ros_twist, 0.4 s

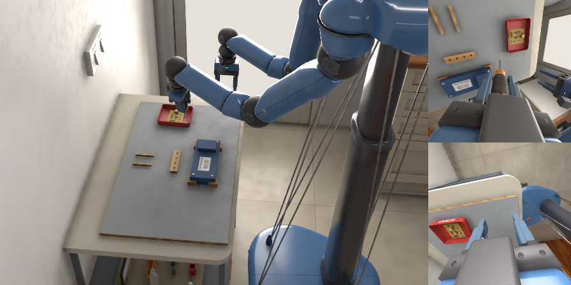R 348 -423 116, 1 10 -99, -100 8 -1, 58. L 500 -190 216, -6 -34 -94, -39 -86 34, 33. Base. Camera 377 1392 1468, 1 -74 -67, -100 -1 0

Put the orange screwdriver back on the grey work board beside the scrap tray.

right_twist: {linear: {x: 0.184, y: 0.149, z: 0.078}, angular: {x: 0.53, y: -0.04, z: 0.00}}
right_gripper: {position: 0.056}
left_twist: {linear: {x: 0.056, y: -0.001, z: -0.016}, angular: {x: -0.44, y: -0.39, z: -0.98}}
left_gripper: {position: 0.000}
cmd_vel: {linear: {x: 0.000, y: 0.000}, angular: {z: 0.000}}
